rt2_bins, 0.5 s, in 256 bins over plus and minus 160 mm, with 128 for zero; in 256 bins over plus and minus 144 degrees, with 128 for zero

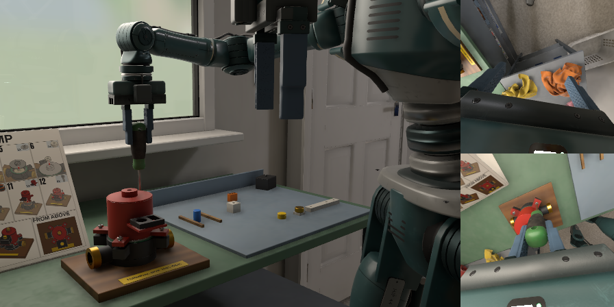R 523 -237 260, 0 0 -100, -92 -38 0, 31. L 345 282 365, 0 0 -100, 0 100 0, 110. Base. Camera 451 739 393, -12 -98 -17, -99 13 0

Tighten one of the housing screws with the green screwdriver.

0 127 126 122 128 128 182 204 128 128 128 128 128 128 0 128 128 128
